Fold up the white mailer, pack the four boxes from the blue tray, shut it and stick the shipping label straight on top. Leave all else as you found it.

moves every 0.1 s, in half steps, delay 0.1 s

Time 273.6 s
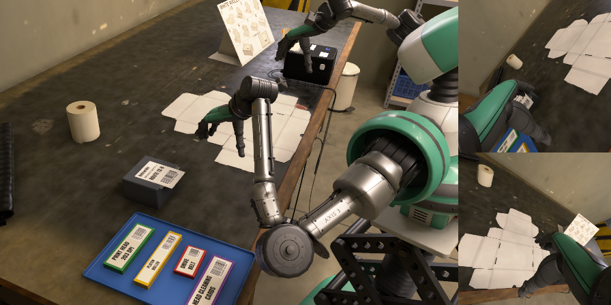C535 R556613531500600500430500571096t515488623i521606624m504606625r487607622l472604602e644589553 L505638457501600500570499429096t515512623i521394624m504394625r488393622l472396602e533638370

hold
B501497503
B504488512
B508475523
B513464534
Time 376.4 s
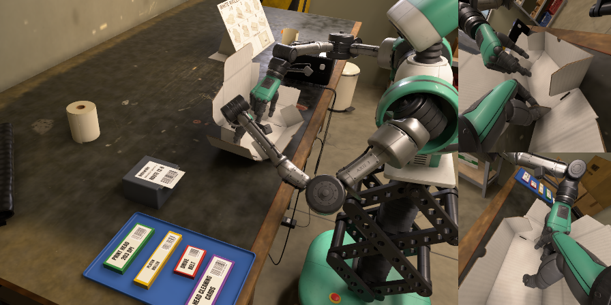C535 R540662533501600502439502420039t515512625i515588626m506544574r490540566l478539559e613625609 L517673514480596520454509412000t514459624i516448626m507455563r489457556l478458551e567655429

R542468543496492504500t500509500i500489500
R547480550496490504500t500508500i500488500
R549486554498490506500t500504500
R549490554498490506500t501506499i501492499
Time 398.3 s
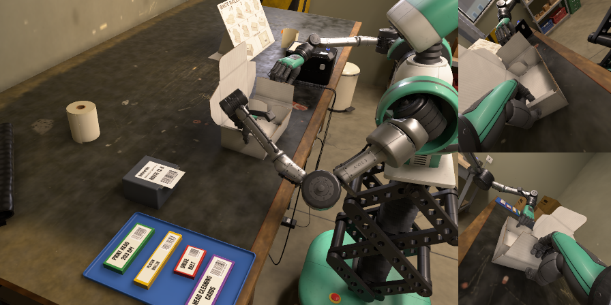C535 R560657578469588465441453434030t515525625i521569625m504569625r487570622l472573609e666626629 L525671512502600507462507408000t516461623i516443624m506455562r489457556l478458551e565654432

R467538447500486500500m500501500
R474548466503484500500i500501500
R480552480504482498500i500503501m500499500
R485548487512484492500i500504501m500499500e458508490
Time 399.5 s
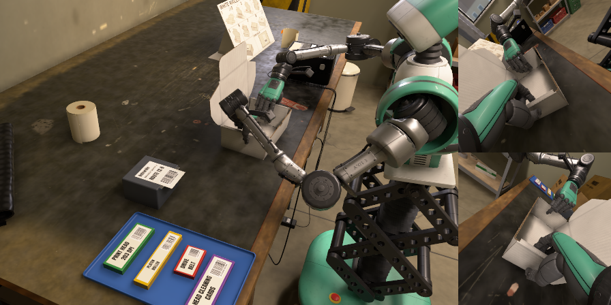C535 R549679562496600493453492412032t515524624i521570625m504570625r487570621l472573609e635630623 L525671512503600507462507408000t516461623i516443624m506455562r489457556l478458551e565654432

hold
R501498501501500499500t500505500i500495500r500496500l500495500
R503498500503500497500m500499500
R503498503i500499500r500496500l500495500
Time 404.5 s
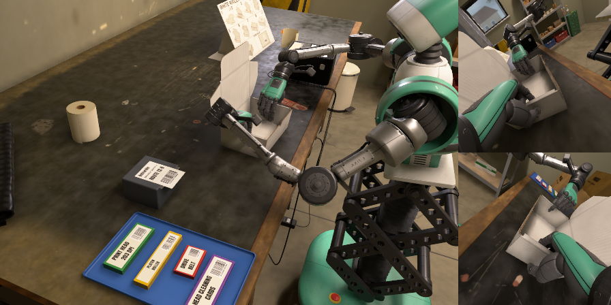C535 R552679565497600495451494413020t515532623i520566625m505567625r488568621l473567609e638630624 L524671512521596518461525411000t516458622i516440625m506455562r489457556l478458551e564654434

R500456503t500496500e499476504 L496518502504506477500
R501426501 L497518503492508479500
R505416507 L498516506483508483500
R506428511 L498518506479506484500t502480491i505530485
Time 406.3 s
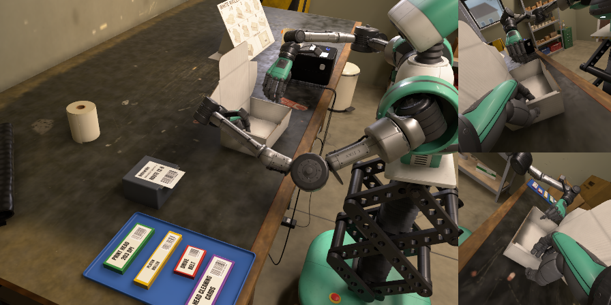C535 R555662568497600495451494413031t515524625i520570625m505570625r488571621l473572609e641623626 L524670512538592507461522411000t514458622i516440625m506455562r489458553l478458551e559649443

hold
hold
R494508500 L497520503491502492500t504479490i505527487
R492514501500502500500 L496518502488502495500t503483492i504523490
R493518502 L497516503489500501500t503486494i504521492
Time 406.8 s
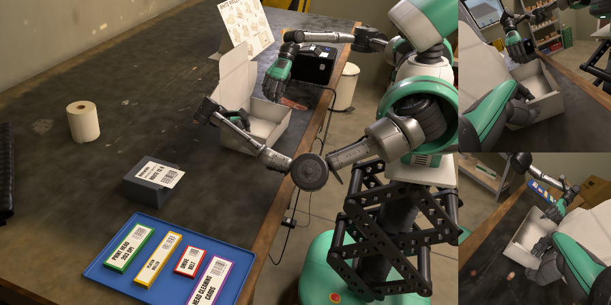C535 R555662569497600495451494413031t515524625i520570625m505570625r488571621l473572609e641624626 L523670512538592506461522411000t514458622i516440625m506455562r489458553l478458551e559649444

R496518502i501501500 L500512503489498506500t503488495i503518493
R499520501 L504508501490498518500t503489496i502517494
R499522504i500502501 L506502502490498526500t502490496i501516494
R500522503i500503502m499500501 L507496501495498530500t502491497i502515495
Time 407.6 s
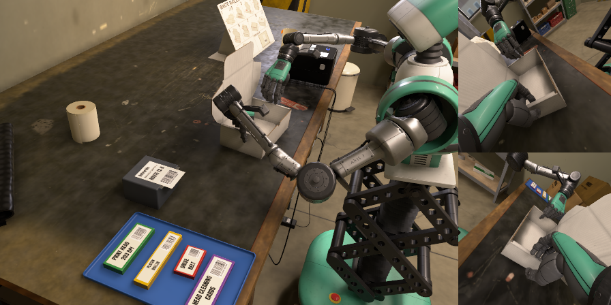C535 R554664568496600493450492414030t515524625i521568625m504569625r488571621l473572609e641624626 L524670512506600503460505408000t514460623i516441625m506455562r489457556l478458551e562651434

Ri499505502m500501501
hold
Ri499506502
Rt500499500i499508502m500503501r499501500l500501500 Lt502493497i501509497
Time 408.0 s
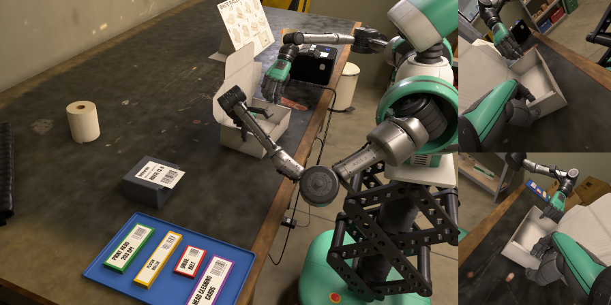C535 R554663568496600493450492414030t515524625i521568626m504570626r488571621l473572609e641624626 L524670512502600505460505409000t514460623i516440625m506455562r489457556l478458551e563651432

Ri499508501 Lt500498499i500503499
R499522501i500509501m500503500 L497498500t500501500i500499500
R499520501i500509501 L497496500t500501500i500499500
R499516501i500509501 L497492500t500502500i500498500
R499506501i500509501 L497486500t500502500i500498500
R499496499503502497500 L497478500t501507500i500495500m500500502r500501501l500501501
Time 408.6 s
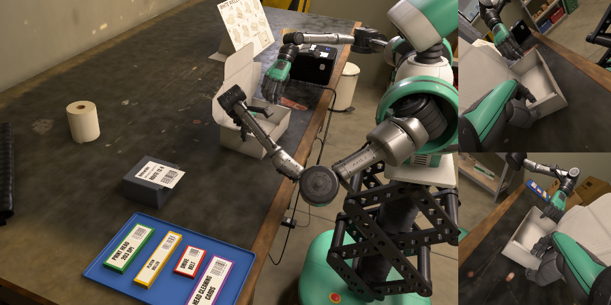C535 R554664569496600494450492413033t515523625i521570625m504572625r487572621l473573609e641624626 L524669512502600505460505409001t514462623i516438625m506455562r489457556l478458551e563651432

R495482485499512501500 L504460496504494498500t501513501i500491500r500500503l500500503
R497468476493520505500i500498500m500499500e509482505 L510442485508486497500t501512501i500493500m500501507r500501505l500501504
R515462486495526503500i500494499 L515444471508480497500t500508501i499496500m500500506r501503505l501502506
R533464505499528501500i500494499 L515454462504474498500t500504500m500500506r501502506
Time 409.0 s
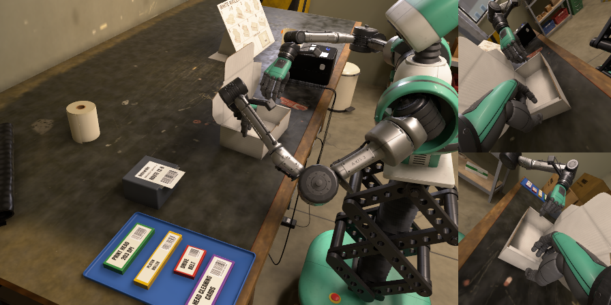C535 R553660566495600492444491418037t515523625i521577626m504572626r487572621l473573609e641623627 L524660511503600508464508407016t515473624i516430625m506456565r489457559l477458554e563649430

R543464514499530501500m500499500 L513460458501470499500m500500502r500500503l501500502
R542466516500528500500i500498500 L512466460500472500500m500500502r500500502l501500502e521482446
R526480510500516500500 L507480474500484500500m500500502r500500502
hold
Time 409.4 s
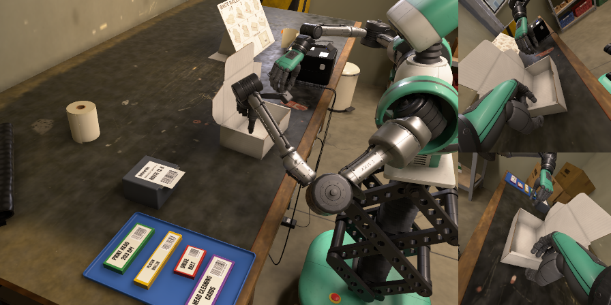C535 R561652568492599493428489432033t515523625i521571625m504571625r487572621l473573609e653618630 L527651502501599510484511402020t515477624i515429626m506456571r490459564l478460558e567647420

L499502499m500500502l500501501
L499502501499500499500m500500502
L500500500
hold
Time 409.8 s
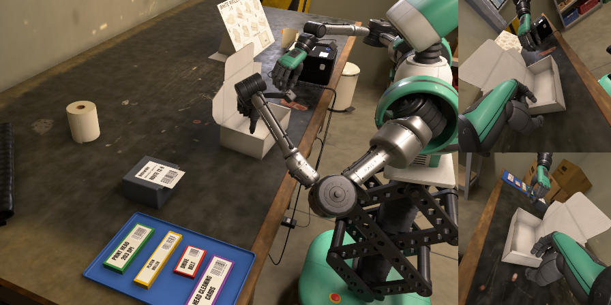C535 R561652568492599493426489433033t515523625i521571625m504571625r487572621l473573609e654618630 L527651501501599510486510401020t515477624i515429626m506456573r490459566l479461560e567646418

hold
hold
R500498500
R504498498 L503500500
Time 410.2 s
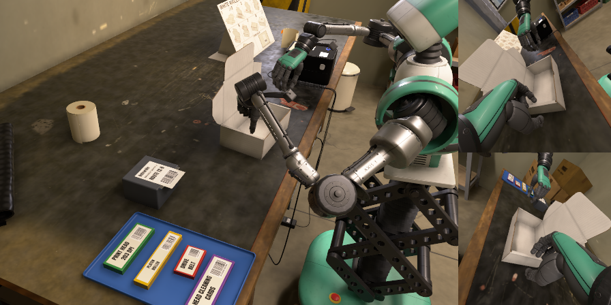C535 R562652568492599493426489433033t515523625i521571625m504571625r487572621l473573609e654618630 L527650501502599510486510401020t515477624i515429626m506456574r490459566l479461560e567646418

R504498498
R501498499500502500500
L500500500
R500500500
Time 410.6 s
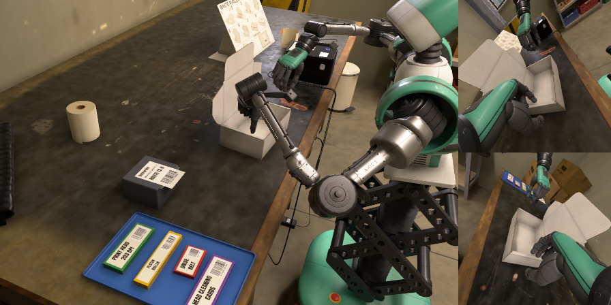C535 R562651568492599493426489434033t515523625i521571625m504571625r487572621l473573609e654617630 L528650501501599510486510401020t515477624i515429626m506456574r490459566l479461560e568646418

B500501501
B499508501
B496519501
B493531502
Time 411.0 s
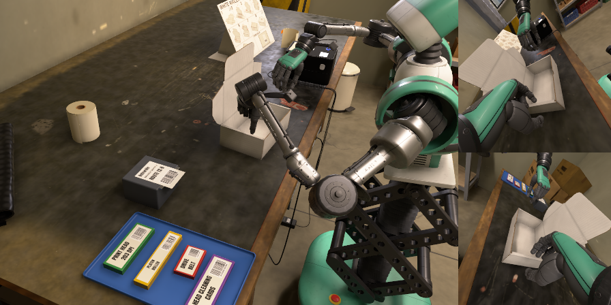C535 R562651567492599492426489434033t515523625i521571625m504571625r487572621l473573609e654617629 L527650499501600510487510401020t515477624i515429626m506456574r490459566l479461560e567646417

B492540503
B491545503
B490548503
B490548503
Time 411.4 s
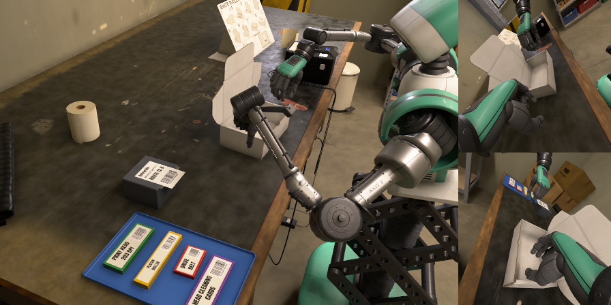C535 R558651547492599493427489433033t515523625i521571625m504571625r487572621l473573609e650617613 L524651479501599510487510401020t515477624i515429626m506456574r490459566l479461560e565646400

B491545502
B492538502
B494530502
B496519502
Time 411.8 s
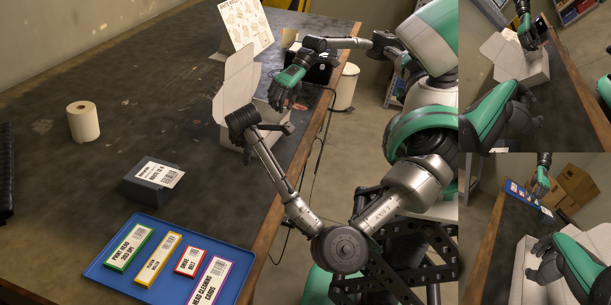C535 R554651528492599493427490432033t515523625i521571625m504571625r487572621l473573609e646617594 L521651460501599510488511401020t515477624i515429626m506456574r490459566l479461560e562646380

B498508501
hold
hold
hold
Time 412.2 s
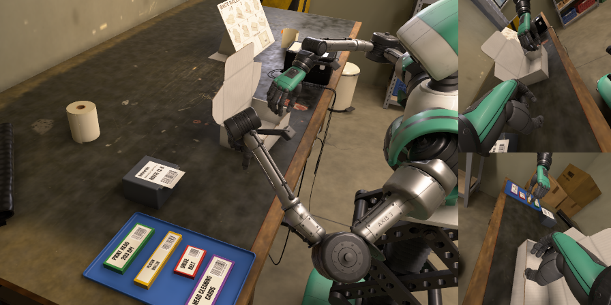C535 R554651525492599493427489432033t515523625i521571625m504571625r487572621l473573609e645617589 L520651457501599510488510401020t515477624i515429626m506456574r490459566l479461560e562646375

hold
hold
hold
hold
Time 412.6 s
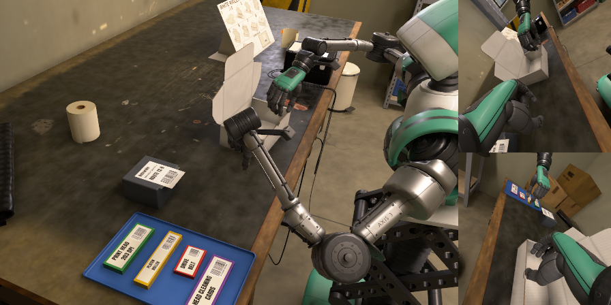C535 R553651525492599493427489432033t515523625i521571625m504571625r487572621l473573609e645617588 L520651457501599510488510401020t515477624i515429626m506456574r490459566l479461560e562646375

hold
Lt500505501i501494501m500500505
Lt500516502i501483502m499498522
Lt501524501i503474500m498475543
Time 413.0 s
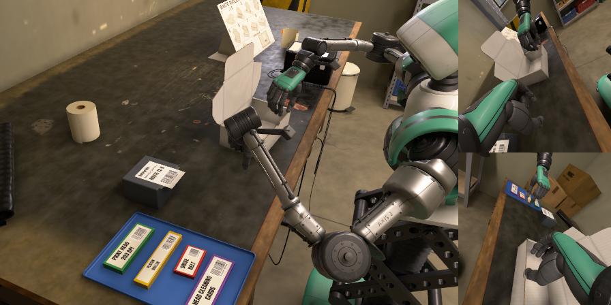C535 R554651525492599493427489432033t515523625i521571625m504571625r487572621l473573609e645617589 L520651457501599510488510401024t515480625i515425626m506457577r490459566l479461560e562646375

Lt501526499i506474498m499446544
Lt500521497i506484497m501448526
Li505491498m502468507
Lm501483500
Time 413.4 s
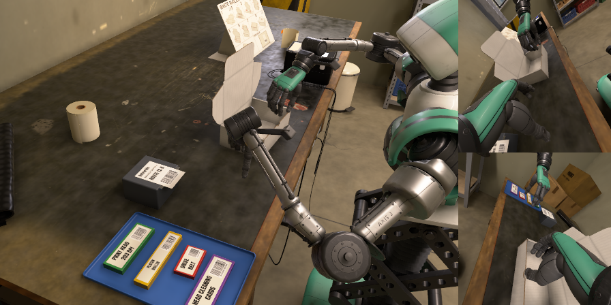C535 R554651525492599493427489432033t515523625i521571625m504571625r487572621l473573609e645617589 L520651457501599510488510401094t515509624i521397625m505406625r490459566l479461560e562646375

hold
R502498510 L500500494500496500500t500497501i501507501m500505500
R511498550 L493502475499484499500t500492501i501512501m500511499
R522496589500502500500 L489502455499470499500t500489501i500512501m500511500
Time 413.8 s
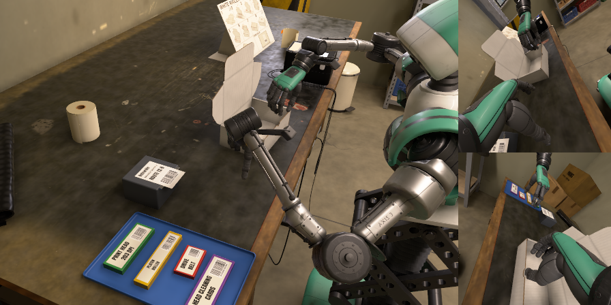C535 R554651527492599493427489432033t515523625i521571625m504571625r487572621l473573609e645617589 L520651456501599510491510401096t515511624i524399625m506400626r490459566l479461560e562646375

R526496606 L488502447497464500500t500488500i500510500
R526494609500502500500 L487504446496462499500t500494500i500505500m500505500
R525496608 L484504446496462499500t500495500i500503500m500504500
R525496608501502499500 L484504446497464497500t500496500i500501500
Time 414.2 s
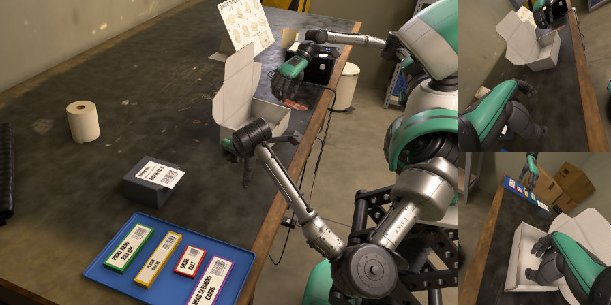C535 R559650550491599493426489433033t515523625i521571625m504571625r487572621l473573609e658616589 L517652445500600508518508402074t515498624i524410625m506409625r490459566l479461560e569643365

R525498608 L485504444499464499500t500491500i500504500m500503500r500500498l500499498
R523496598500502500500 L487504446497464500500t500498500i500501500m500501500r500500501l501500500
R515498559 L486504447496464499500t500501500
L486504447496462499500l500500501
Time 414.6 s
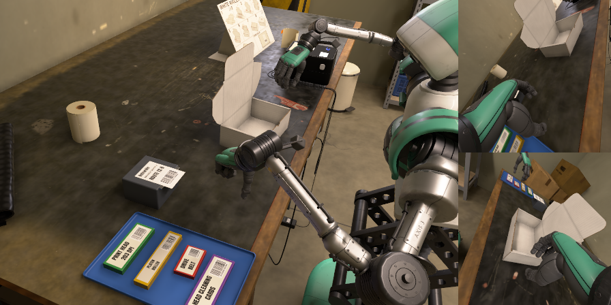C535 R565650571492599493425489434033t515523625i521571625m504571625r487572621l473573609e666615589 L513653433499600506544506410065t515492624i524413625m506412625r490460565l479461559e578638355

L484506446497462497500
L485506444497464497500
L485504444496464499500
L486504447496462499500
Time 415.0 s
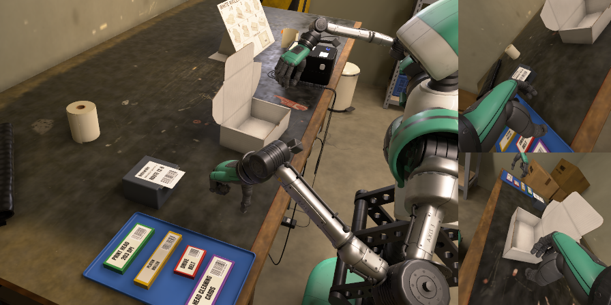C535 R565650572492599493425489434033t515523625i521571625m504571625r487572621l473573609e666615589 L510654421499600504567504426068t515495624i524412625m506412625r490459566l478461560e584638351

L486504447496462499500
L485506444496464499500
L484512437496464499500
L483522429496466499500
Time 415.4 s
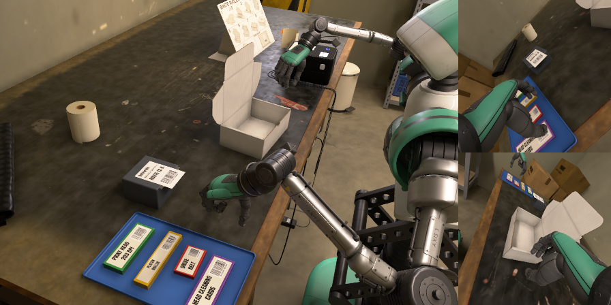C535 R565650572492599493425489434033t515523625i521571625m504571625r487572621l473573609e666615589 L507655410499600502583501444068t515495624i524412625m506412625r490459566l478461560e589642351

L484536422499476499500
L485548420499486499500
L487556421
L490552430497498500500
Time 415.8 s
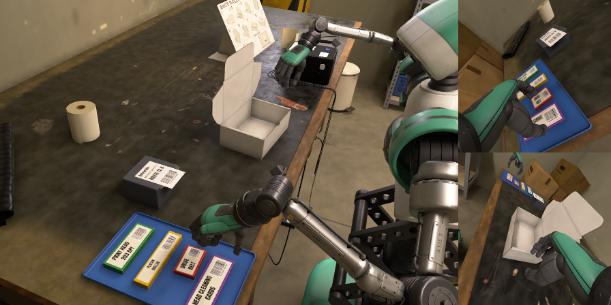C535 R565650572492599493425489434033t515523625i521571625m504571625r487572621l473573609e666615589 L503664392500600501592500462068t515495624i524412625m506412625r490459566l478461560e595649352

L495532458
hold
L500500500
hold
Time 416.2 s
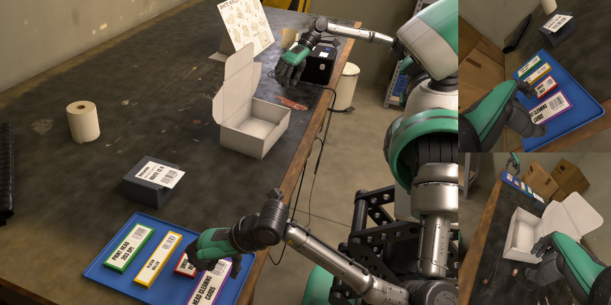C535 R565650572492599493425489434033t515523625i521571625m504571625r487572621l473573609e666615589 L502669384500600500592500462068t515495624i524412625m506412625r490459566l478461560e599652353

L500506500
L496530499
L493554499
L494554500
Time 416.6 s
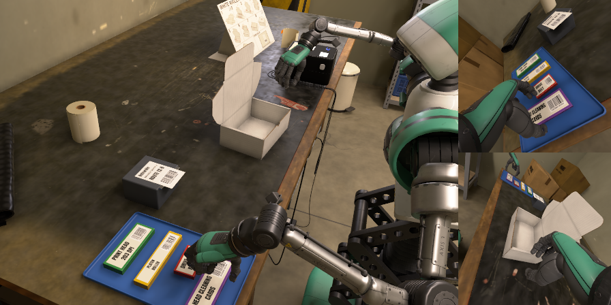C535 R565650572492599493425489434033t515523625i521571625m504571625r487572621l473573609e666615589 L502674384500600500592500462068t515495624i524412625m506412625r490459566l478461560e599653353

L497542500
L500522500
hold
hold
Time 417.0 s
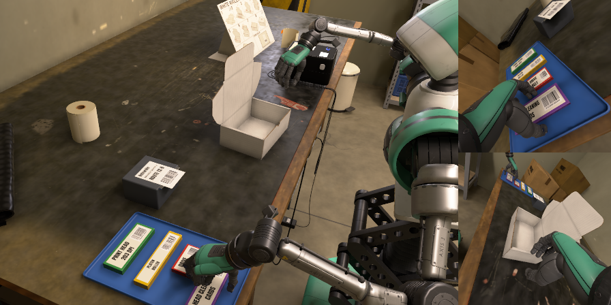C535 R565650572492599493425489434033t515523625i521571625m504571625r487572621l473573609e666615589 L501681384500600500592500462068t515495624i524412625m506412625r490459566l478461560e601655354

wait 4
L500498497
hold
L500498500
hold
Lt500499500m500501500
Lt500494500i500506500m500506500
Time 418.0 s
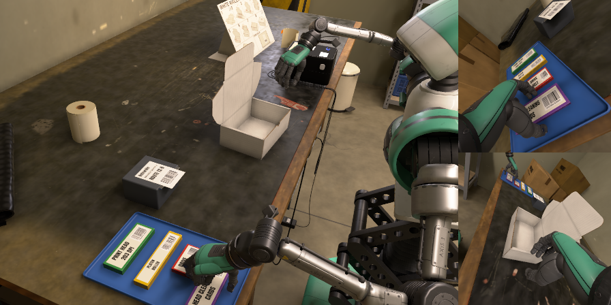C535 R565650572492599493425489434033t515523625i521571625m504571625r487572621l473573609e666615589 L501681384500600500592500462068t515495624i524412625m506412625r490459566l478461560e601655354

Lt500488500i500511500m500512500
Lt500488500i500512500m500512500
Lt500498500i500501500m500501500
Lt501491499i500502500m500502499r500500498l501500498
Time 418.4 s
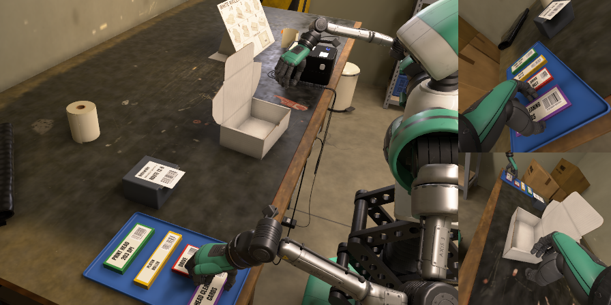C535 R565650572492599493425489434033t515523625i521571625m504571625r487572621l473573609e666615589 L501681384500600500592500462052t515488625i524421626m506421626r490459566l478461560e601655354

Lt502481497i499506499m500506498r500500497
Lt502477496i499510498m500510497l501500497
Lt501479497r500500497
L500498500t501482497i499511499m500511498r500500497l500500497
L500494500t500488499i500508500m500508499r500500497e500492494
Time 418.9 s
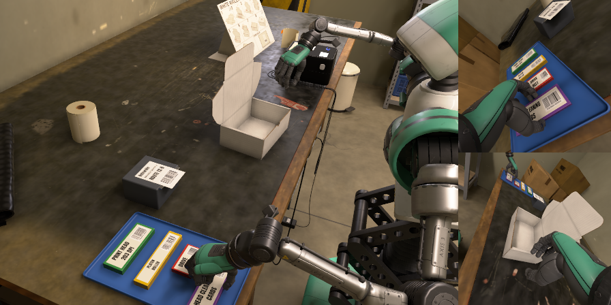C535 R565650572492599493425489434033t515523625i521571625m504571625r487572621l473573609e666615589 L501681384500600500592500462049t515484624i524420625m506421625r490460563l479461557e601655354

L500482500t500495500i500504500m500505500r500500497l500499498
L500472500t501494500i500504500m500504500r499499499
L500452500t501492499
L500434500t501491498i500505499m500505499
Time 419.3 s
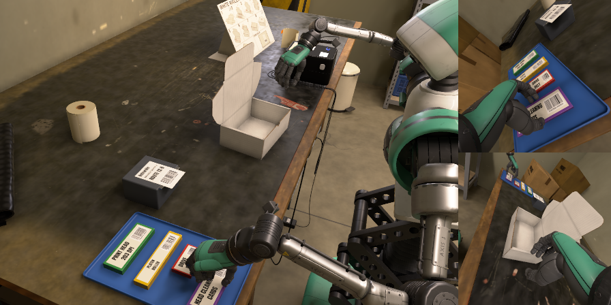C535 R565650572492599493425489434033t515523625i521571625m504571625r487572621l473573609e666615589 L501677384500600500592500462039t515479624i524425625m506426625r490459560l479460554e600653353

L501444501t499504500i501500500m500499500r500501505l500501505
L501474501t499506501i500499500m500498501
Lr500500504
Lr500500502
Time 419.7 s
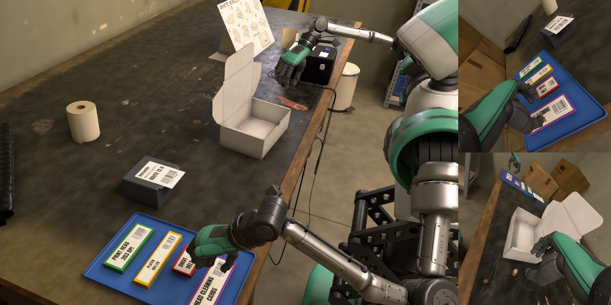C535 R565650572492599493425489434033t515523625i521571625m504571625r487572621l473573609e666615589 L501667384500600500593500462036t515478624i524427625m506427625r490460564l478461558e597650352

hold
L500500497
hold
hold
hold
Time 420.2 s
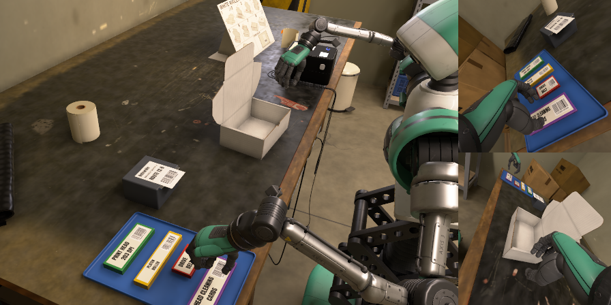C535 R565650572492599493425489434033t515523625i521571625m504571625r487572621l473573609e666615589 L501667384500600500592500462039t515480624i524427625m506426625r490460566l478461559e597650352

hold
L500500500
hold
L500500500
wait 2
L500508500t500505500i500495500m500496500
L500516500t500510500i500490500m500490500
L500512500t500515500i500485500m500486500
Lm500489500
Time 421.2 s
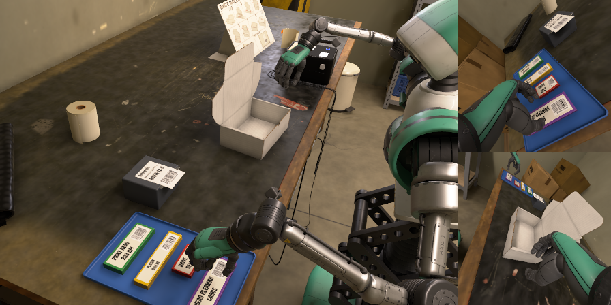C535 R565650572492599493425489434033t515523625i521571625m504571625r487572621l473573609e666615589 L501669384500600500592500462048t515484624i524422625m506422626r490460566l478461559e598651352

hold
hold
L504528498t501500500i500501500m500500499
L507556498500502500500i500501500m500501500
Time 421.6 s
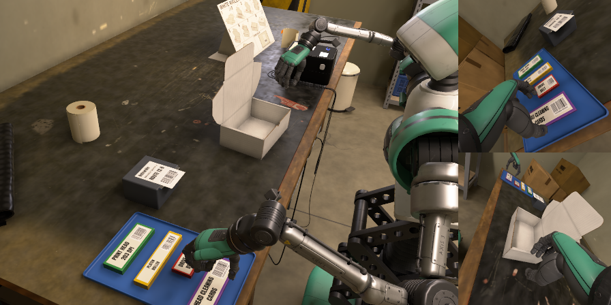C535 R565650572492599493425489434033t515523625i521571625m504571625r487572621l473573609e666615589 L501670384500600500592500462070t515495624i524411625m506411625r490460566l478461559e598651352

L507558498
L503542500
L500524500
hold
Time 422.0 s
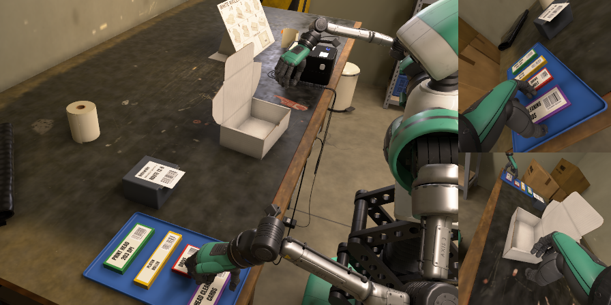C535 R565650572492599493425489434033t515523625i521571625m504571625r487572621l473573609e666615589 L502680384500600500592500461069t515495624i524412625m506412625r490460566l478461559e602655354

hold
hold
Lt500494500i500507500m500506500
Lt500489500i500512500m500511500
Lt499488500i500513500m500512500
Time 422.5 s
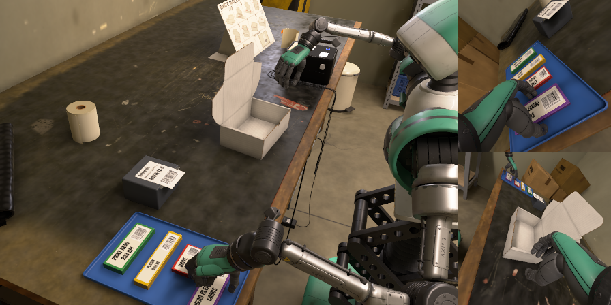C535 R565650572492599493425489434033t515523625i521571625m504571625r487572621l473573609e666615589 L502682384500600500592500461066t516494624i524413625m506413625r490460566l478461559e602655354

Lt499490500i500505500m500505500
Lt500497500i500501500m500501499
Lt501487498i499505499m500505498r500499498l501500498
Lt502479497i499510499m500510497r500500497
